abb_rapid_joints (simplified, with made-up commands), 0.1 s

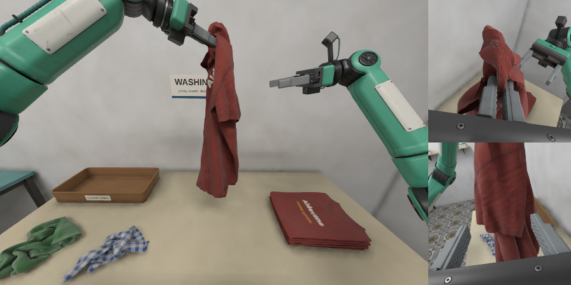R joints 93 42 -42 78 133 -75 -33, 615 -192 1436, 9 98 -18, 100 -9 1, 80. L joints 125 26 -74 70 120 -58 -5, 635 7 1546, 44 -83 -34, -88 -47 0, 8. Torso joints 607. Base. Head 0 22. Camera 149 -1 1435, 93 0 -38, 0 -100 0
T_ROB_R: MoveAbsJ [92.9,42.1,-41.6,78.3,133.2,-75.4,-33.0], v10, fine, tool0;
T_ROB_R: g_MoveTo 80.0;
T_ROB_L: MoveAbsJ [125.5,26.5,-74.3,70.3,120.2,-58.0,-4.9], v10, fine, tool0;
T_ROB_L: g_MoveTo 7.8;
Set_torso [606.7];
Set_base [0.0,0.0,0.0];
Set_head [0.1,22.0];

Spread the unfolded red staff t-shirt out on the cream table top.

T_ROB_R: MoveAbsJ [93.3,41.6,-41.3,77.8,135.3,-77.1,-33.6], v60, fine, tool0;
T_ROB_L: MoveAbsJ [123.3,25.9,-70.4,68.5,125.6,-61.7,-12.0], v200, fine, tool0;
T_ROB_L: g_MoveTo 5.1;
Set_torso [605.1];
Set_base [0.0,0.2,0.0];
